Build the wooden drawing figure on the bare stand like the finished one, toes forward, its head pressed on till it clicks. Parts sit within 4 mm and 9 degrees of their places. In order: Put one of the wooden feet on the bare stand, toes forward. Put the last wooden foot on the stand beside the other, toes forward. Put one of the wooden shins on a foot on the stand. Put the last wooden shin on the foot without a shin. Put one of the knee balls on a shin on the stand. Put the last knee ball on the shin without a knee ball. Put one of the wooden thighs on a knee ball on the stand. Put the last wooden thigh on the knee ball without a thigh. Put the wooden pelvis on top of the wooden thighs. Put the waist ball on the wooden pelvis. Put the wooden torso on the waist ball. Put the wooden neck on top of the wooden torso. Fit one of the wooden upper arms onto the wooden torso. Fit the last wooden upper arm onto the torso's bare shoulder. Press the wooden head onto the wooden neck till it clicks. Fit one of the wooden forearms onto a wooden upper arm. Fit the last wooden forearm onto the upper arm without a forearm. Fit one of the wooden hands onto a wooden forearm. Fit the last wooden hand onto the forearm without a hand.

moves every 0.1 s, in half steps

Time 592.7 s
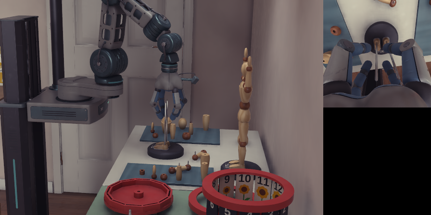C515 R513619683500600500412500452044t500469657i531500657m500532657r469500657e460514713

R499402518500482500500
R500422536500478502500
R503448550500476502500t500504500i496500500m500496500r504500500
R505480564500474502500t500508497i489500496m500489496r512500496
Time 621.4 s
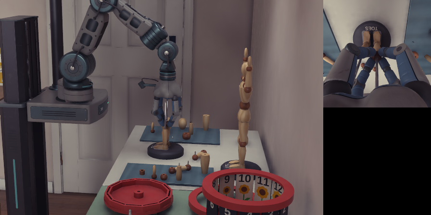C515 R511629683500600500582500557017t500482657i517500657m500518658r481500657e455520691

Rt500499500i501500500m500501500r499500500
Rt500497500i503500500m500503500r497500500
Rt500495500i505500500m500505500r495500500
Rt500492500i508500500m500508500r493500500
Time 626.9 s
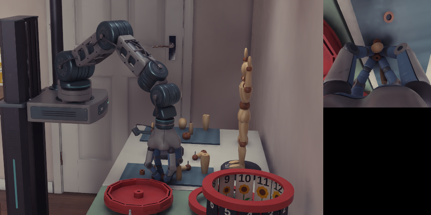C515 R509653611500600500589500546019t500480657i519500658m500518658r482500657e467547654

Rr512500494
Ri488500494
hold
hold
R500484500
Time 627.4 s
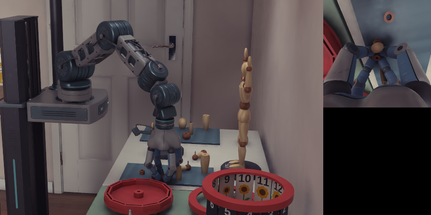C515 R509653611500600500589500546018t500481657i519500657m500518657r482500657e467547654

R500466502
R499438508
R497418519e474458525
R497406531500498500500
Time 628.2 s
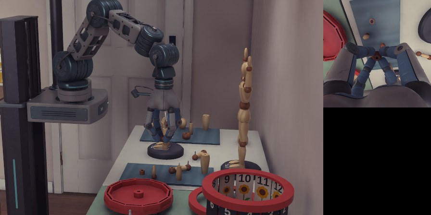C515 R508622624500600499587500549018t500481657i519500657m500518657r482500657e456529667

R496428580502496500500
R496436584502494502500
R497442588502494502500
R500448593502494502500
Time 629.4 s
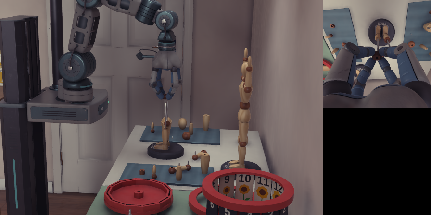C515 R510602674500600499582500557018t500481657i519500657m500518657r482500657e443516691

hold
hold
R502500498
hold
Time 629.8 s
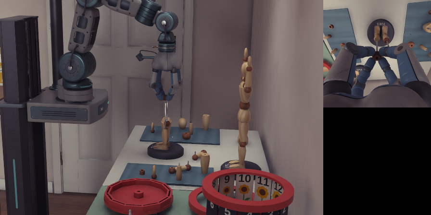C515 R510602675500600500582500557018t500481657i519500657m500518657r482500657e443516691

R502504500
R502508500
R500512500
R500516500
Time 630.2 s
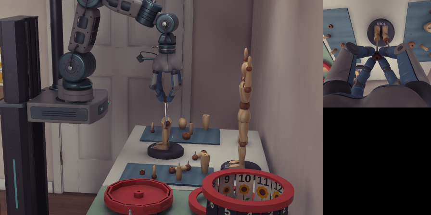C515 R510604674500600500582500557018t500481657i519500657m500518657r482500657e444516690

R500526500
R500540500
R500560500
R500574500
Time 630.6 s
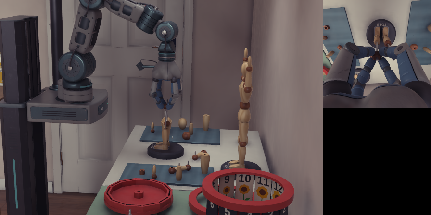C515 R510613674500600500582500557018t500481657i519500657m500518657r482500657e447517690

R500578500i488499494m501488494r511499494
R500572500i488499494m501488494r511499494
R500552500i488499494m501488494r511499494
R500532500i488499494m501488494r511499495
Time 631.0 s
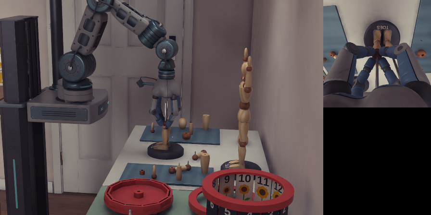C515 R510627674500600500582500557018t500481657i519500657m500518657r482500657e454519688

R498514500i488499494m501488494r511499495
Ri488499494m501488494r511499495
R500500500i488499494m501488494r511499495
Ri488498494m501488494r512498495
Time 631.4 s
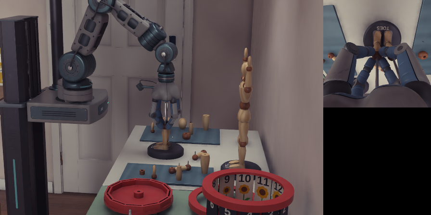C515 R510629674500600500582500557018t500481657i519500657m500518657r482500657e455520688

Rt500506498i491499496m501491496r509499496
Rt500502500i497500499m500497499r503500499
Rt500499500i501500500m500501500r499500500
Rt500497500i503500500m500503500r497500500
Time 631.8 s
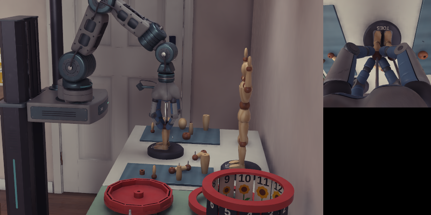C515 R510629674500600500582500557021t500479657i520500658m500519658r481500658e455520688

Rt500495499i505500499m500505499r495500499
Rt500494500i506500500m500508500r493500500
Rt500496500m500506500r495500500
hold
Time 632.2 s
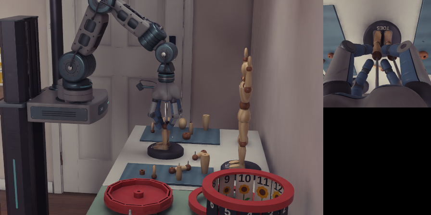C515 R510629674500600500582500557034t500474657i526500658m500526658r474500657e455520688

Ri501500500
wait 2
R500484500
R500462500
R500432500
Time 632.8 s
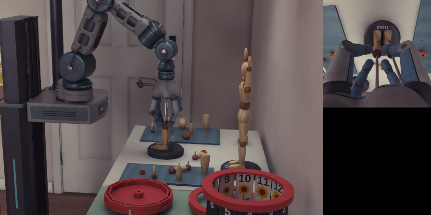C515 R510626674500600500582500557034t500474657i526500657m500526658r474500657e452519688

R500410502
R502402514
R505408528
R511424549
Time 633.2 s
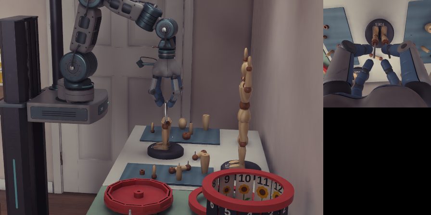C515 R510606677501600500582500557034t500474657i526500657m500526658r474500657e444515692

R518444568t500495500i505500500m500505500r495500500
R529470586
R541490596
R548508599
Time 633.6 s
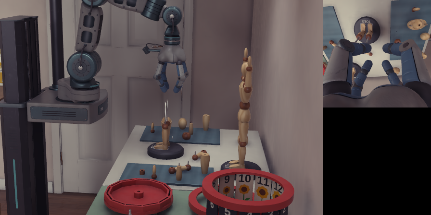C515 R516598694500600500582500557043t500469657i531500657m500531658r470500657e446515697

R550522599r499500500e559510522
R553532594
R554538586
R558546585
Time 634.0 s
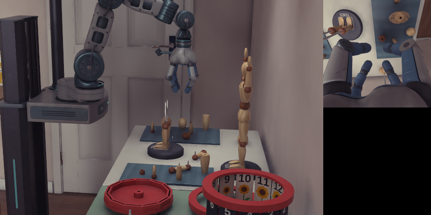C515 R527604714500600499582501557044t500469657i531500657m500531658r469500657e460517703

R557550583
R554554578
R556556575
R557562573
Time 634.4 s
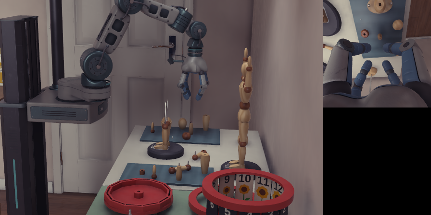C515 R539616731499600500582501557044t500469657i531500657m500531658r469500657e476522713

R557564569
R554568564
R548568556
R535556539
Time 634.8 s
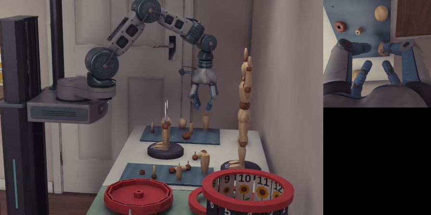C515 R551630745499600500582501557044t500469657i531500657m500531658r469500657e491531723

R520540519
R507520505
hold
hold
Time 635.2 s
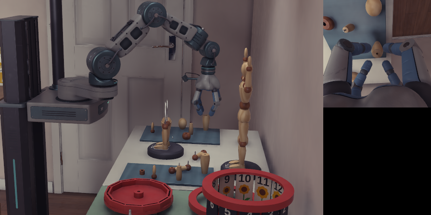C515 R553636748500600500582500557044t500469657i531500657m500531658r469500657e495535726

hold
R500510500
R500520500
R500526500
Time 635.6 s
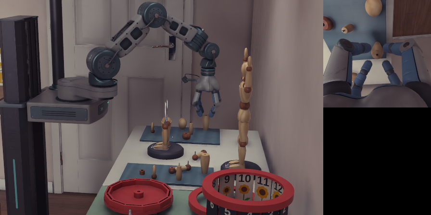C515 R553638748500600500582500557044t500469657i531500657m500531658r469500657e495535726

R500524498
R500516500
R500506500
hold
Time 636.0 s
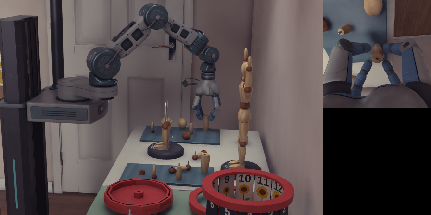C515 R553641748500600500582500557044t500469657i531500657m500531658r469500657e497537727

Rt500504500i495500500m500494500r505500500
hold
Rt500504500i495500500r505500500
Rt500504500i495500500m500494500r505500500
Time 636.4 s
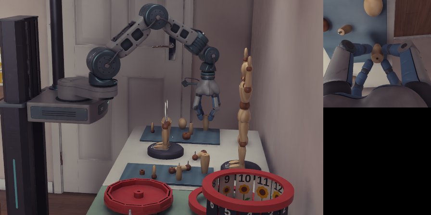C515 R553641748500600500582500557034t500473657i527500657m500526658r474500657e497537726

Rt500504500i495500500m500494500r505500500
Rt500504500i495500500r505500500
Rt500504500i495500500m500494500r505500500
Rt500501500i497500499m500497499r502500499
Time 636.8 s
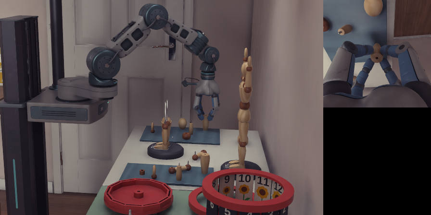C515 R553641748500600500582500557027t500476658i523500658m500522658r477500658e497537726

Rt500504498i493500496m500492496r507500496
Rt500507496i489500494m500488493r511500494
Rt500508496i488500494m500488494r513500494
Rt500507497r511500495
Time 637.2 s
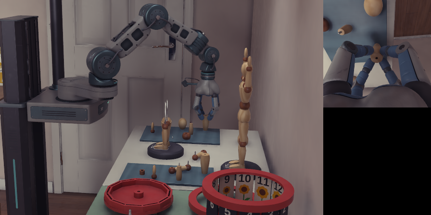C515 R553641748500600500582500557024t500477657i522500657m500520657r479500657e497537726

hold
hold
R500484500
R498466498
R488444488
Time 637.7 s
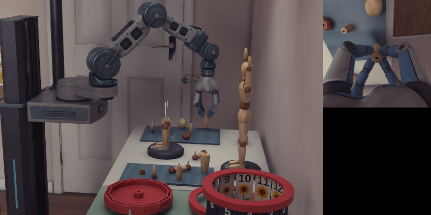C515 R553636747500600500582500557024t500477657i522500657m500520657r479500657e495535726

R475428476e456468471
R463418460
R452420447
R449426440
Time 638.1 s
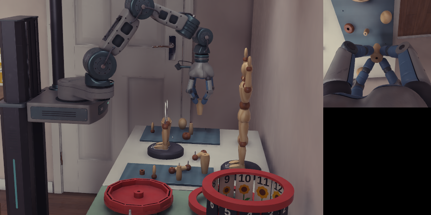C515 R545620738501600500582499557024t500477657i522500657m500520657r479500657e484527718

R448432434
R447436428
R446440426
R448444422
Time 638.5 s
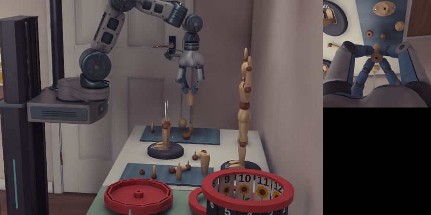C515 R533606723501600500582499557024t500477657i522500657m500520657r479500657e468519708

R447448418
R449452416
R450456413
R452460411
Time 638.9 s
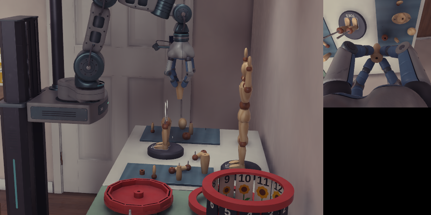C515 R522596705501600500582499557024t500477657i522500657m500520657r479500657e453516700

R452466409
R456470410
R461478415i490499495m500490495r511499495
R473488436i490499495r511499495
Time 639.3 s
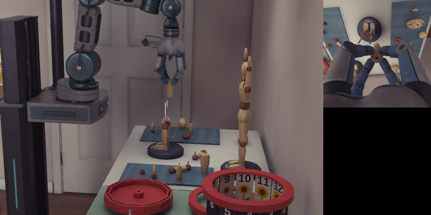C515 R513591687501600500582499557024t500477657i521500657m500520657r479500657e443514695

R483498460i490499495r511499495
R493502483i490499495r511499495
R499502494i490499495r511499495
Ri490499496r511499495
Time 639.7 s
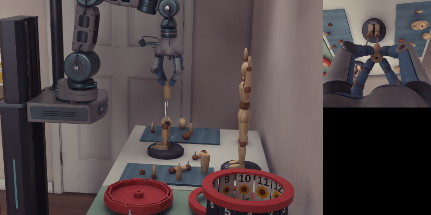C515 R512591683500600500582500557024t500477657i522500656m500520657r479500657e441514694

Ri490499496r511499495
Ri490499496r511499495
Ri490498495r511498495
R500500502i490498495r511498495
Ri490498495r511498495
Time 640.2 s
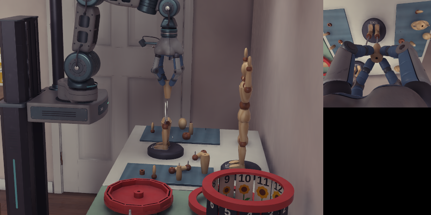C515 R512591683500600500582500557024t500477657i522500656m500520657r479500657e441514694

Rt500507497i490498496r511498495
Ri490498496r511498495
Ri490498496r511498495
Ri490498496r511498495
Ri490498496r511498495
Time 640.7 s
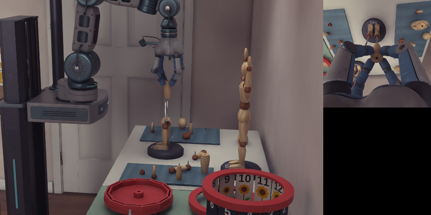C515 R512591683500600500582500557024t500477657i522500657m500520657r479500657e441514694

R500504502i490498496r511498495
R500510502i490498495r511498495
R498514502i489498495r511498495
R498524500i489498495r511498495
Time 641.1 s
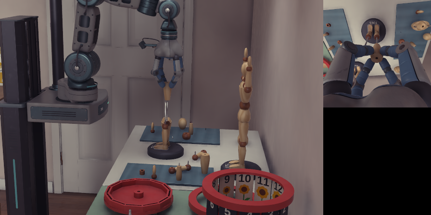C515 R512593684500600500582500557024t500477657i522500657m500520657r479500657e442514694

R500540500i490498496r511498495
R500560500i490498496r511498495
R500578500i490498496m500490496r511498495
R500576500i490498495r511498495
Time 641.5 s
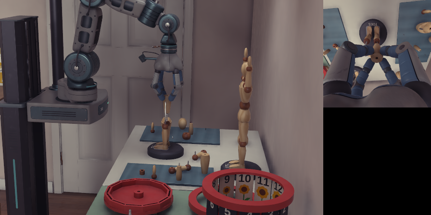C515 R512607684500600500582500557024t500477657i522500657m500520657r479500657e445515694

R500556500i489498495r511498495e518508489
R500530500i489498495r511498495
R498512500i490498496r511498495
Ri490498496r511498495
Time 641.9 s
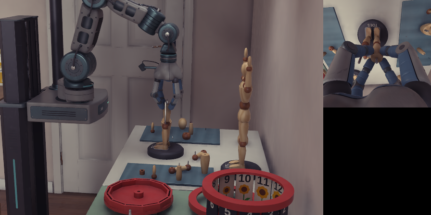C515 R512613684500600500582500557024t500477657i522500657m500520657r479500657e448516692

Ri490498495r511498495
Ri490498495r511498495
Rt500504499i495499498m500495498r506499498
Rt500499500i500500501m500499500r499500500
Rt500498500i502500500m500502500r498500500
Rt500496500i503500500m500504500r497500500
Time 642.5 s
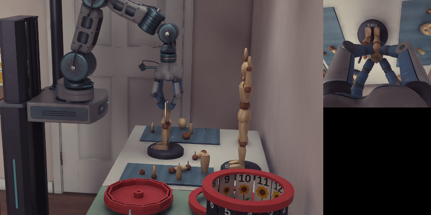C515 R512613684500600500582500557027t500475657i523500657m500521658r477500657e447516692

hold
Rt500499500r498500500
Ri502500500m500504500r498500500
Ri502500500r497500500
Rt500499500i502500500m500503500
Ri502500500
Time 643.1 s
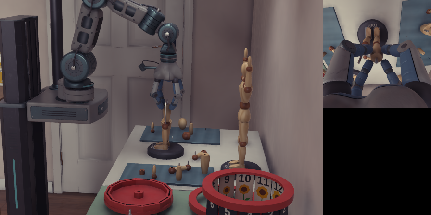C515 R512613684500600500582500557035t500473657i527500657m500527657r473500657e447516692

Rt500499501
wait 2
R504484499
R508466499
R521454494
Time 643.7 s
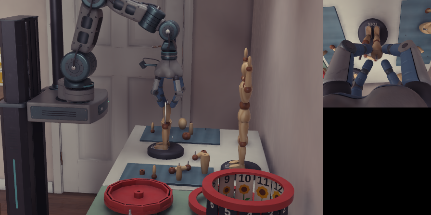C515 R512610683500600500582500557036t500472658i528500657m500527657r473500657e447516692

R538454487
R556470470
R564490450t500496500i504500500m500504500r496500500
R565512432
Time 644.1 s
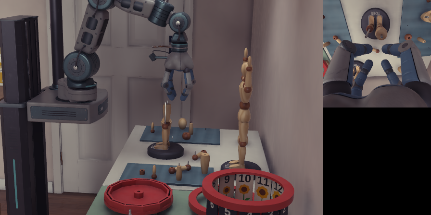C515 R523603677500600500582500557037t500472658i528500657m500528657r472500657e455518691

R561528420
R552542414
R545550411
R539554410
